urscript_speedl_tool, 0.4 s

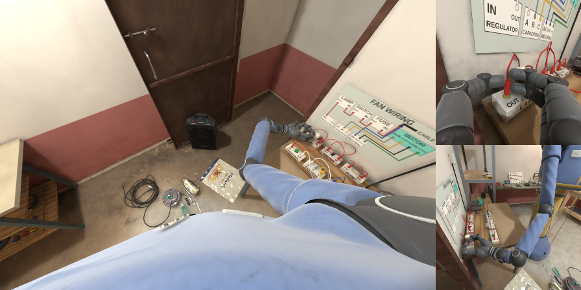R 661 812 619, 99 3 -11, -11 -3 -99, 7, tips 0 -17 158, 15 9 160, -15 15 160. Base. Camera 1674, 0 85 53, 100 0 0

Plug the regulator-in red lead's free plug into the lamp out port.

speedl(in_tool([0.000, 0.000, 0.000, 0.00, 0.00, 0.00]), a=5)
rq_move(255)
set_thumb([0.000, 0.039, -0.020])
set_index([0.000, -0.027, -0.015])
set_middle([0.000, -0.031, -0.014])
set_base([0.000, 0.000, 0.000])
